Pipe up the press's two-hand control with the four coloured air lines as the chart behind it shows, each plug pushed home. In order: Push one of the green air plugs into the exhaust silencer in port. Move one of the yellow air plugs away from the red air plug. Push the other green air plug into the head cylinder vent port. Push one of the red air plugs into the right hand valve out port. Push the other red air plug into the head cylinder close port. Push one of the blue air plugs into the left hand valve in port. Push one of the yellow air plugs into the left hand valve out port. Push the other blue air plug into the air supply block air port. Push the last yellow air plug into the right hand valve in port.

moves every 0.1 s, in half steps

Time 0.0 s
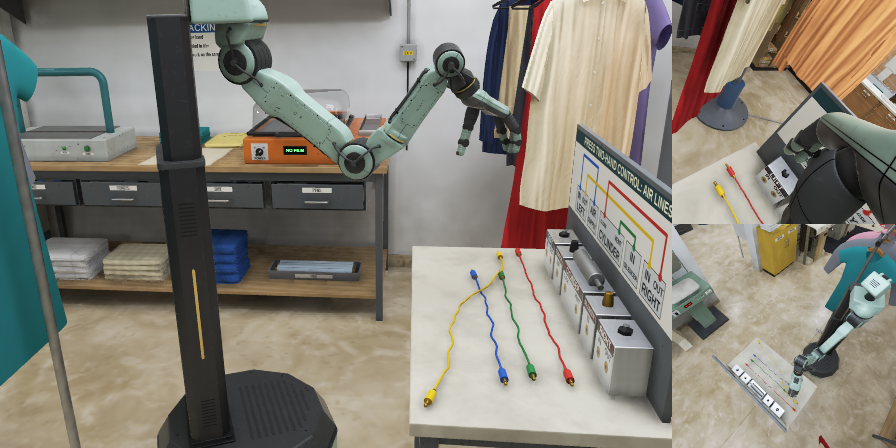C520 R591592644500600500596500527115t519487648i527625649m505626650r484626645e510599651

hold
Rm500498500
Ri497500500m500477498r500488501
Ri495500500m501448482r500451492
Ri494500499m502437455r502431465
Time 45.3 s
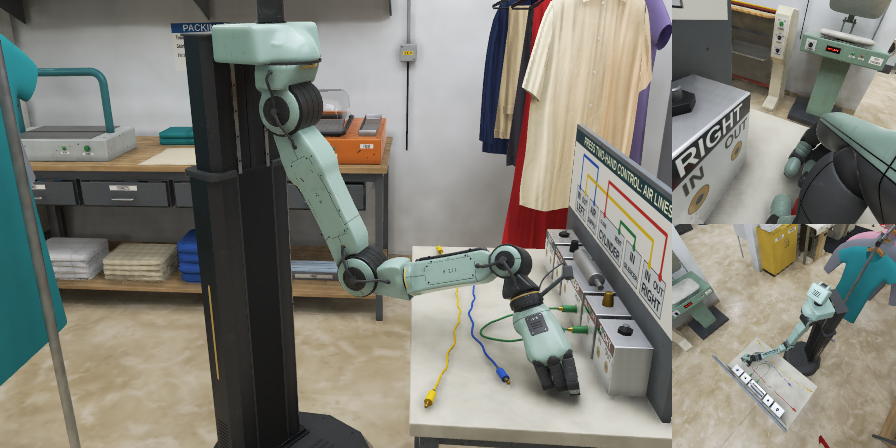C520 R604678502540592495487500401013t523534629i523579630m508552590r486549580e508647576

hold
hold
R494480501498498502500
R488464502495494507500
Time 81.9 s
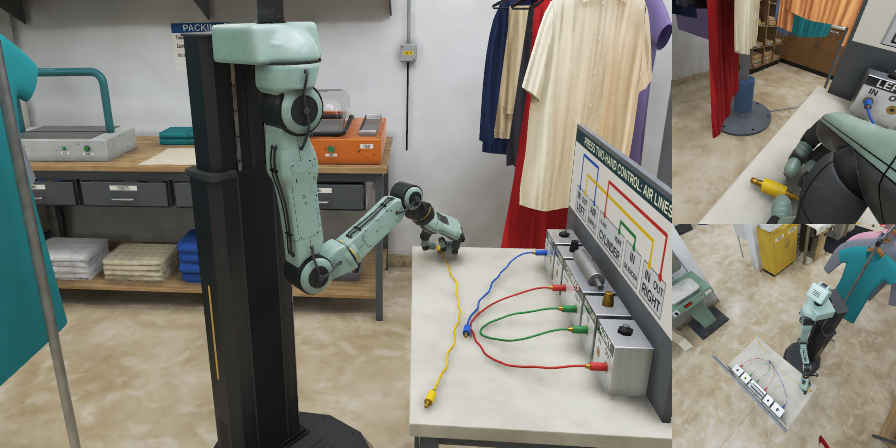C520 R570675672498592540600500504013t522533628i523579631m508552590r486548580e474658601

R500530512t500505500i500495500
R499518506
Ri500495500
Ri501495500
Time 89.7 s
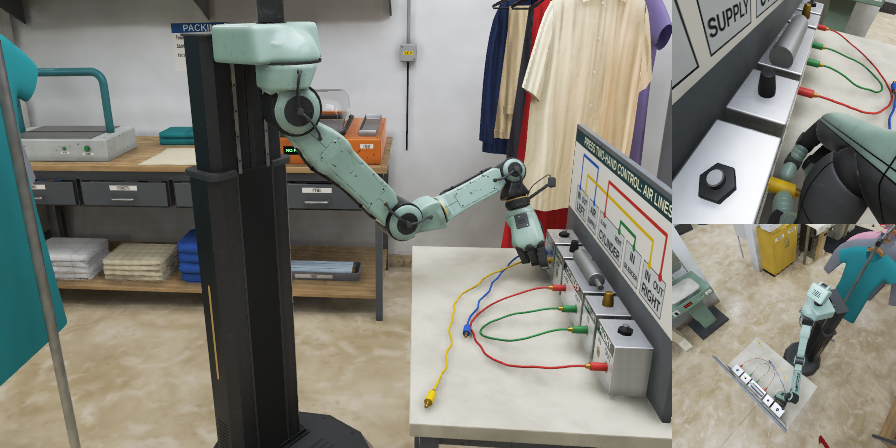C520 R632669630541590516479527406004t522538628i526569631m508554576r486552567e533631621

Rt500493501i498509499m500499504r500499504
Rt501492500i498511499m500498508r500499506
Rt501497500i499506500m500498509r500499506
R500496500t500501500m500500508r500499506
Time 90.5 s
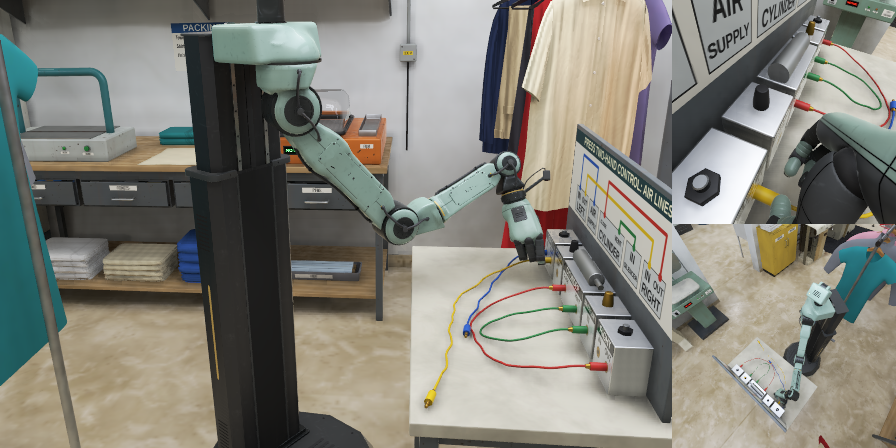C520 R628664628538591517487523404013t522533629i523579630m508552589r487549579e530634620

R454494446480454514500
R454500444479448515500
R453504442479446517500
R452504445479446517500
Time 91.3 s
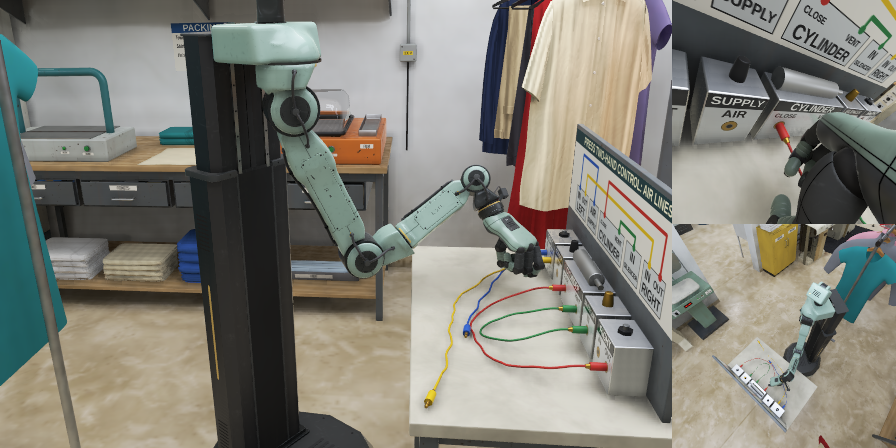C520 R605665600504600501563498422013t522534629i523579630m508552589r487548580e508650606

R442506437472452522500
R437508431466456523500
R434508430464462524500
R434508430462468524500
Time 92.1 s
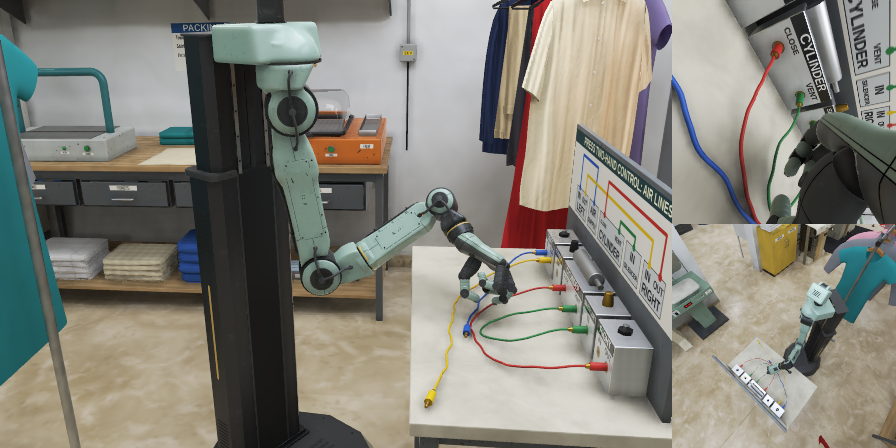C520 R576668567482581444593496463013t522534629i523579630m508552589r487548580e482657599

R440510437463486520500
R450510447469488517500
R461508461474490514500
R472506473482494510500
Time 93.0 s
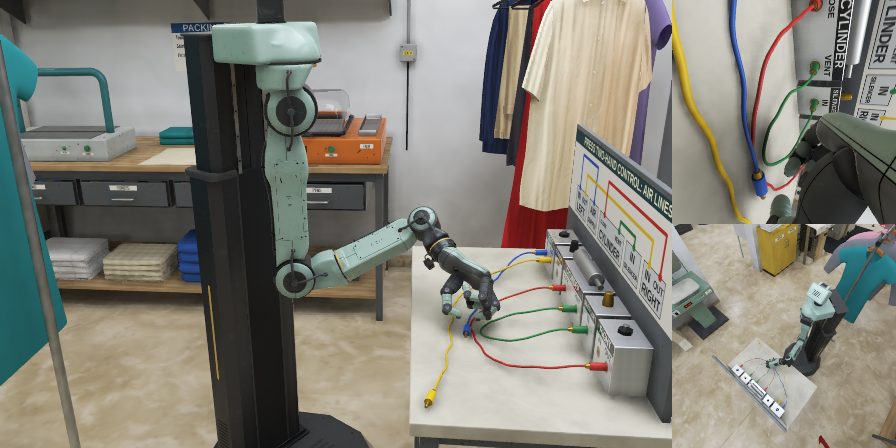C520 R565669554478562425596500472013t522534629i523579630m508552589r487548580e466658597

R498518502
R498524500
R500526500
R500522500
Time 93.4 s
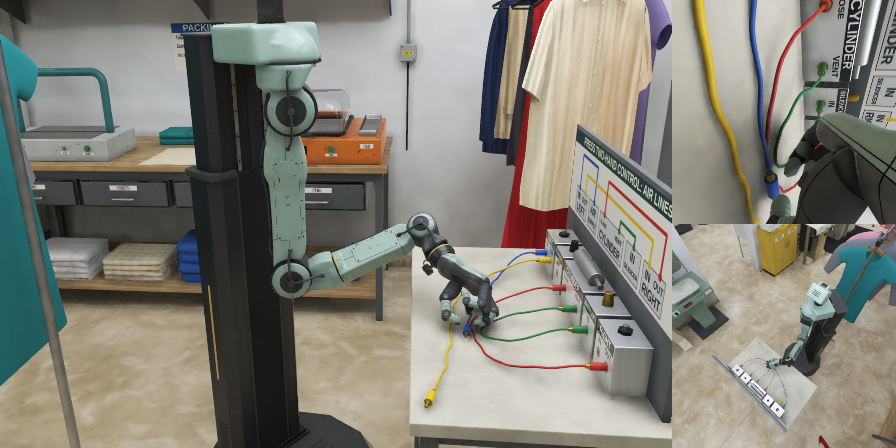C520 R564674554479562425596500473013t522534629i523579630m508552589r487548580e464658597

R500514500
R496506501
R492500502
R487498505
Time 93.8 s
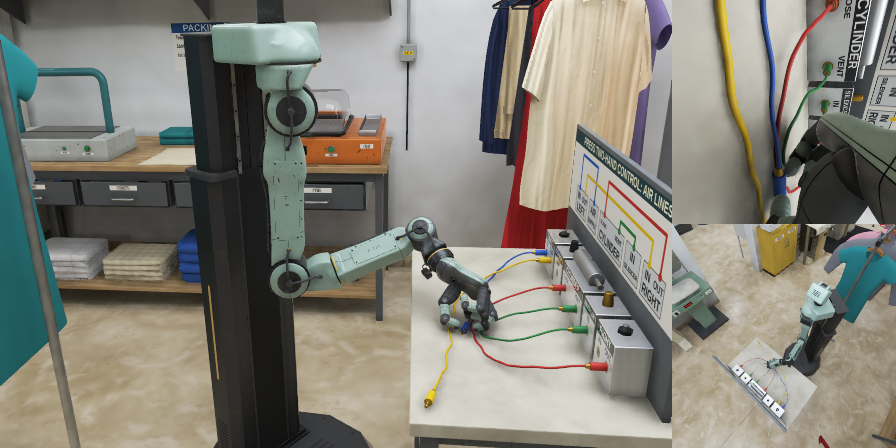C520 R564675554479562425596500473013t522534629i523579630m508552589r487548580e463658597

R485500505
R486500503
R492500502
hold
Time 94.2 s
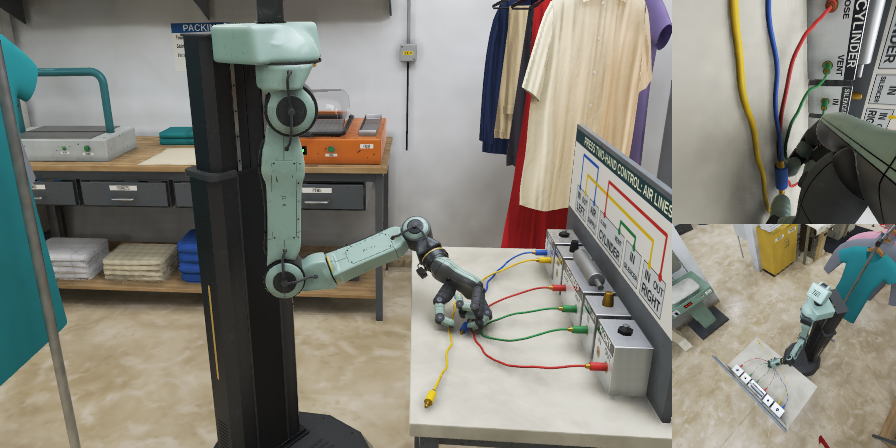C520 R561675555479562425596500473013t522534629i523579630m508552589r487548580e460657597

hold
R502502502500502500500
R504502501500506500500
R509504502500512500500
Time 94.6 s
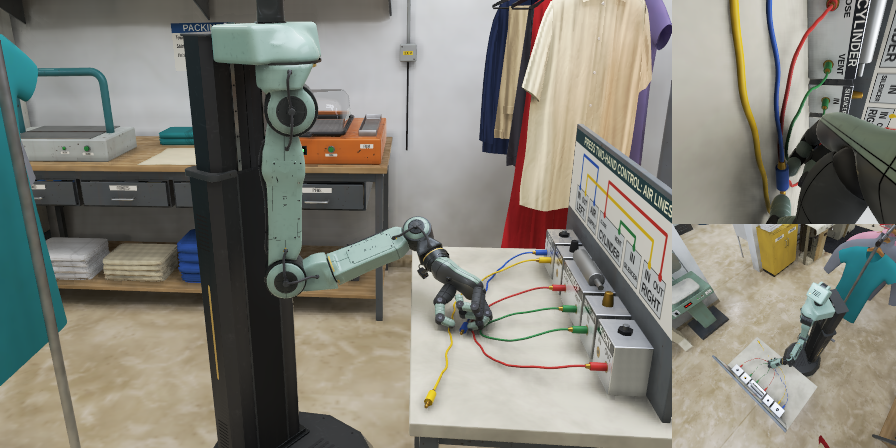C520 R561676555478562425596500471013t522534629i523580630m508552589r487548580e461657597

R513506503500516500500
R513506503500516500500
R511506502500514500500t500501500i500499500
R508506500500508502500t500505500i501496500
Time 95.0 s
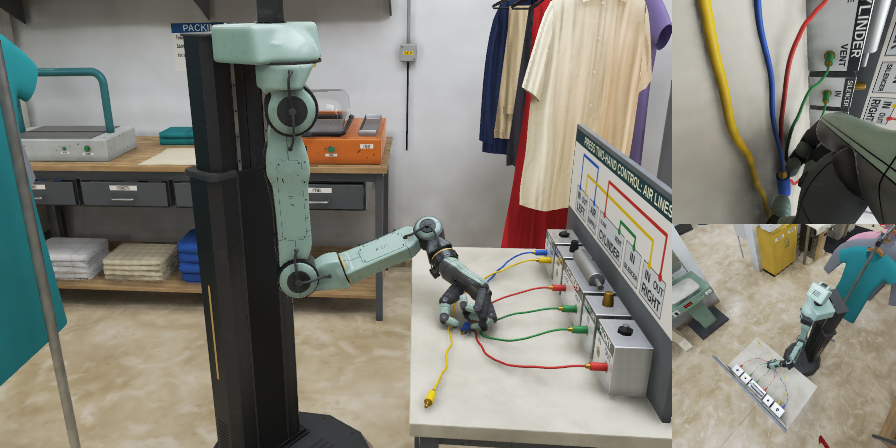C520 R563676556469562428592499460012t522534629i523578630m508552589r487548580e469658597

R504506501500504502500i500496501
R502506502i500496501
Ri501495500
Rt500501500i501494500
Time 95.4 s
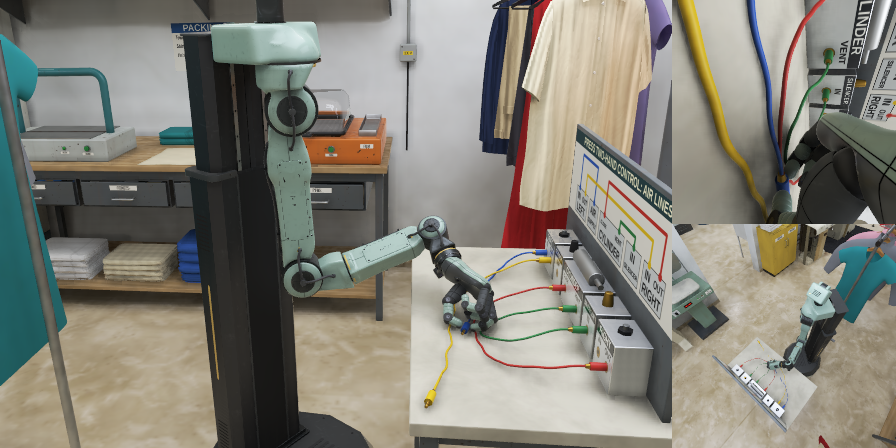C520 R564676556468562429591499458006t522539629i523575631m508552589r487548580e471658598

Rt500502500
R498508500t500502500i500499499
Rt500503500
Rt500503500
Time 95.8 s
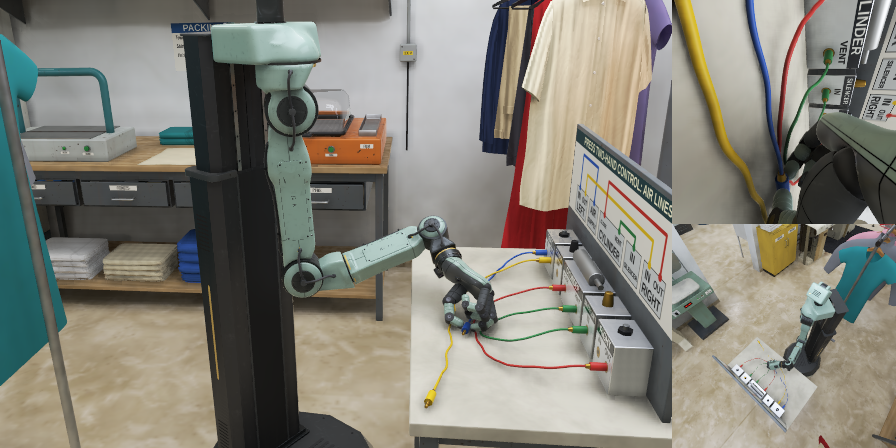C520 R564676556468562429591499458004t522540629i524574631m508552589r487548580e471658598

Rt500503500
Rt500503500
Rt500498500
Rt500502498i501495498m500500499r500500499
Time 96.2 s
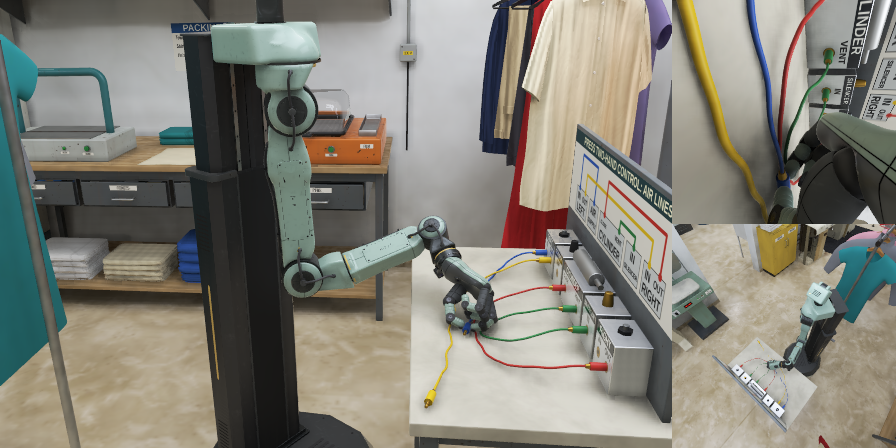C520 R564676556468562429591499458002t522543629i523575631m508552589r487548580e471658597

Rt501507496i502491496m500500496r500500496
Rt501511495i502487494
Rm500500496r500500496
Rm500500496r500500497
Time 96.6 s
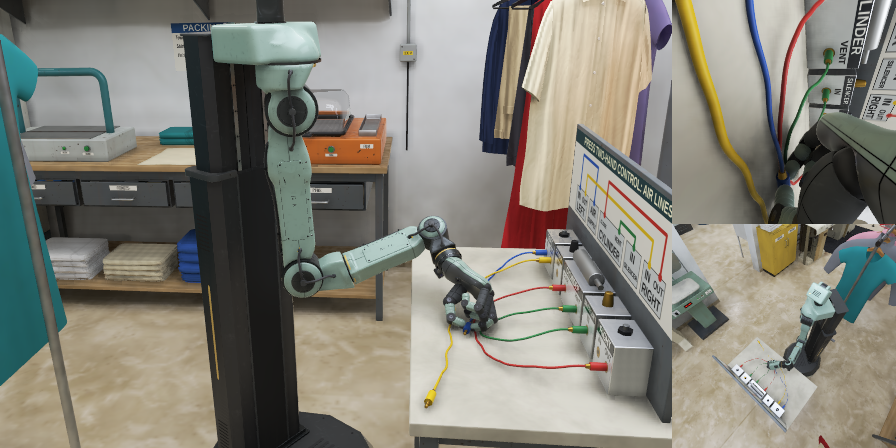C520 R564676556468562429591499458000t522545628i524574630m508552585r487548576e471658598

R498506500m500500496r500500497
R498496500m500500496r500501497
R498484502m500500496r500501497
R509472512500488502500
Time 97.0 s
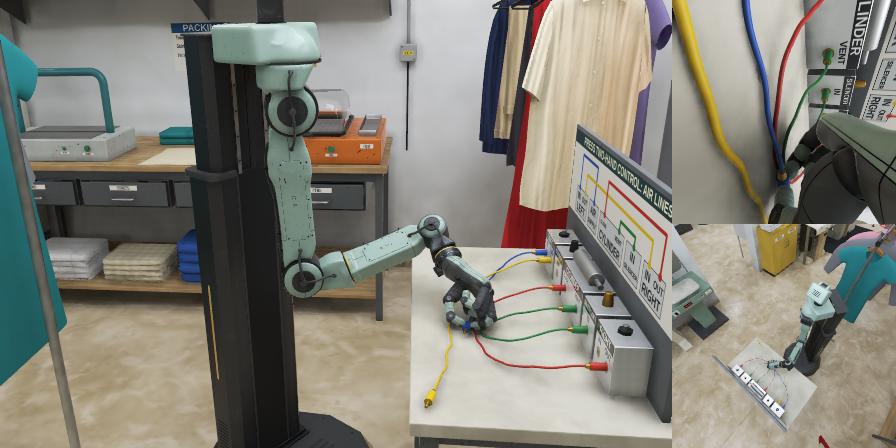C520 R564675556468562429591500458000t522544628i524573631m508552579r487549571e471658598

R524464526500474500500t501510495i502488494m500501497r500501497
R538466543500460500500
R550472555500446500500
R557478560500440500500t502510495m500501499r500502498
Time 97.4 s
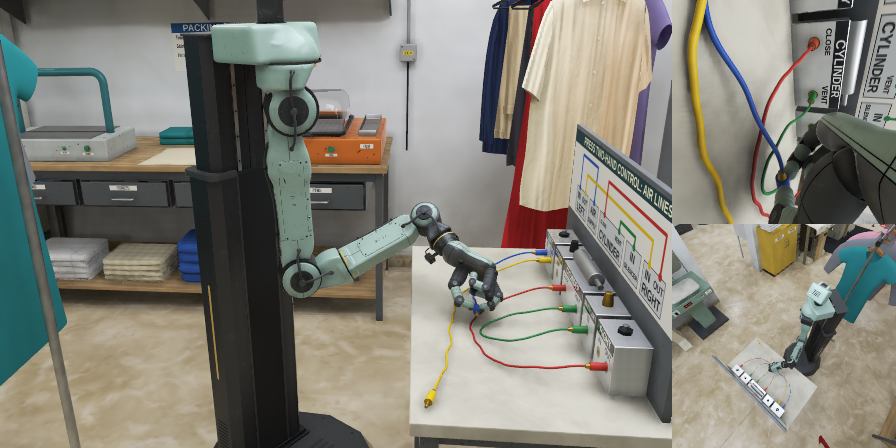C520 R571668563485562423598500481000t522544628i524573631m508553577r486550569e469658597

R558484562500438500500
R557486560500438500500
R557488558502438500500
R557492558502438500500
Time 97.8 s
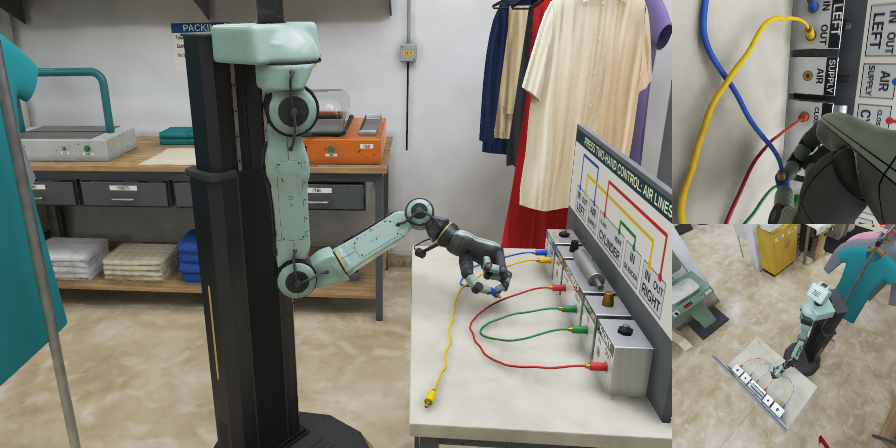C520 R585665577520562424596501526000t522544628i524573631m508554576r486552567e466658597

R556496554502440498500
R555498550502442498500
R553500548502444500500
R553502548502444500500
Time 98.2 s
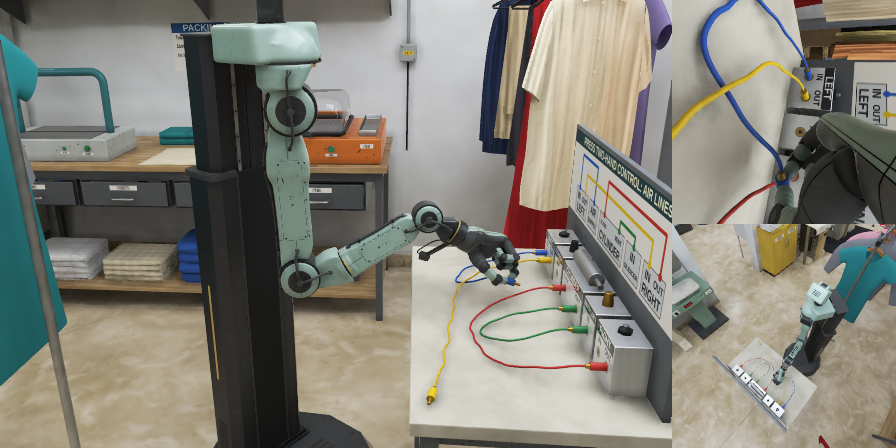C520 R600664591554562443572501569000t522544628i524573631m508554576r486552567e470658597

R555504548504444499500
R556506545504444499500
R560506545502444500500
R560506545502446500500
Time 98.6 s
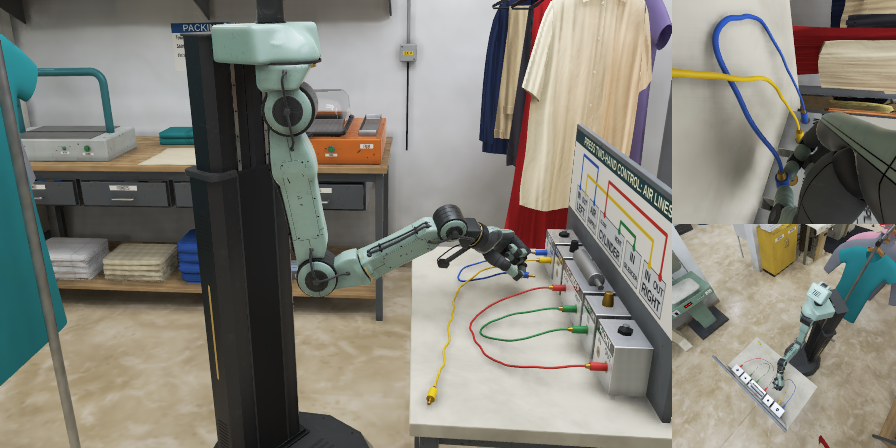C520 R611665601571562466543501590000t522544628i524573631m508554576r486552567e483657596

R555506538502452500500
R546508527502464500500
R533508513502480502500
R521508502500492502500
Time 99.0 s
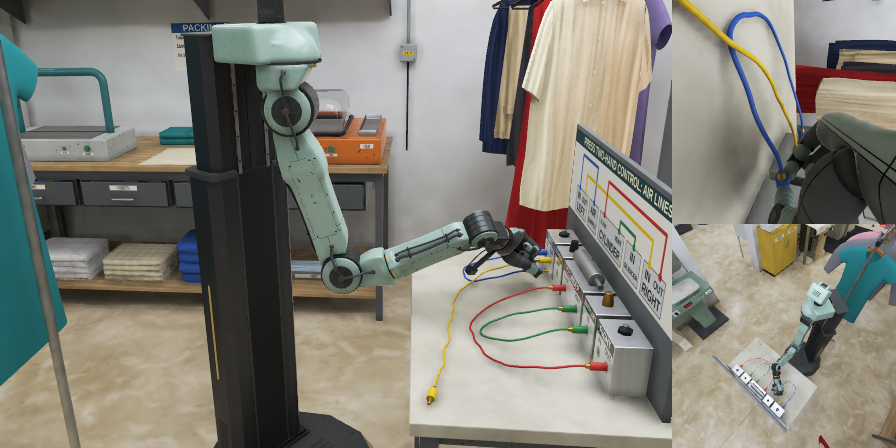C520 R623667610578562490512500599000t522544628i524573631m508554576r486552567e497654594

R510504498
R502502500
R500500500
hold
R504500499t502513493i503486493r500499501
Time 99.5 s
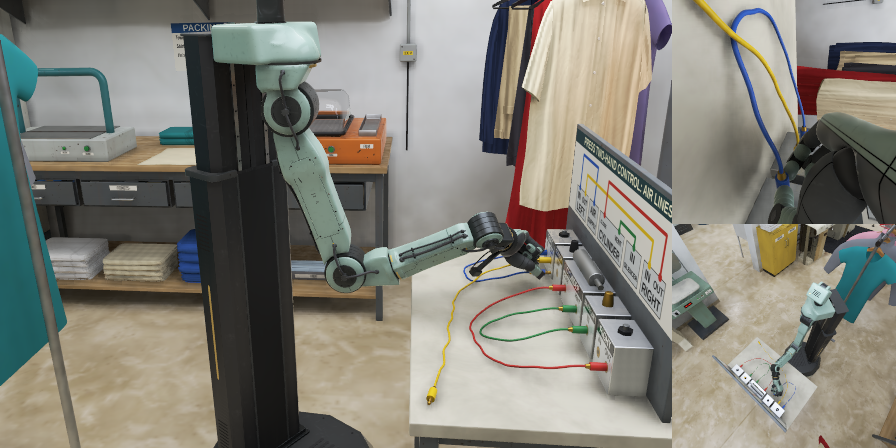C520 R624667610578562491511500599000t522544628i524573631m508554576r486552567e498653594

R516500497500502502500t502517490i504482490
R525498495501502504500t502518490
R522500497i500481489
R516500499t503516491i495484490r500501499
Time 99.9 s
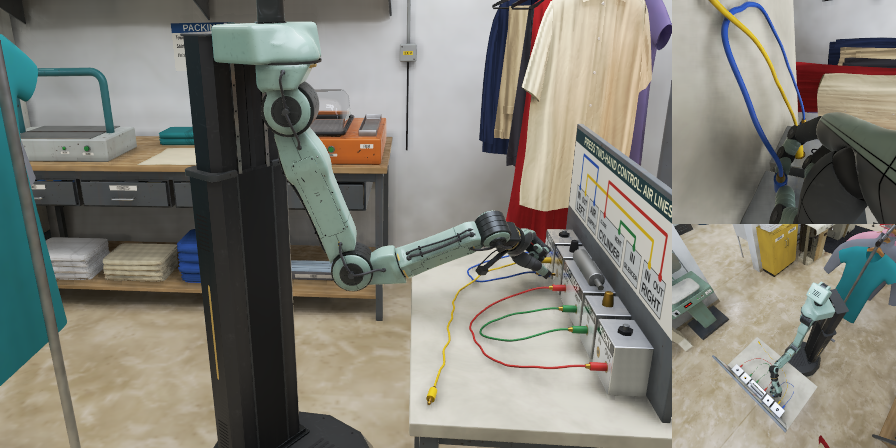C520 R628667610576564491512500599000t521545628i532572631m508554576r486551568e503652593

R512498498t503512494i494487493m500500499
R517498494t504512494i497487493
R519500494t503514492i499485492
R517502494t503516491i503484491
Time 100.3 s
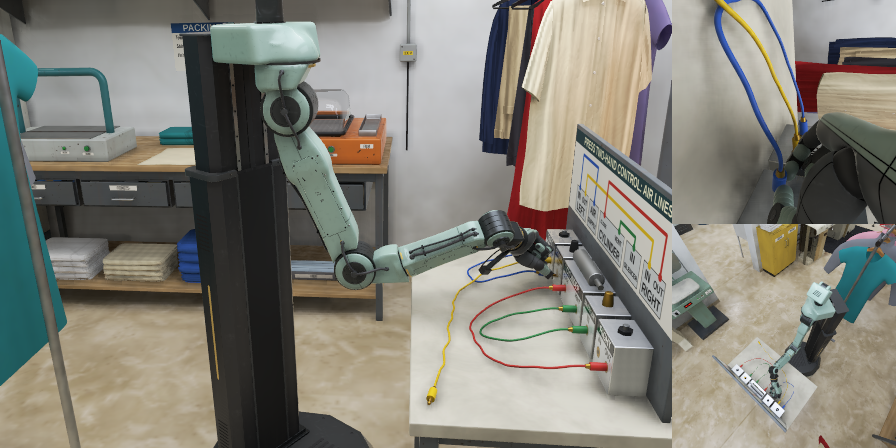C520 R630667610576564491512500599000t523544628i524572630m508554575r486552567e504651593

Rt502518490i503483491
Rt502519489i503483491m500500501
hold
R507502496
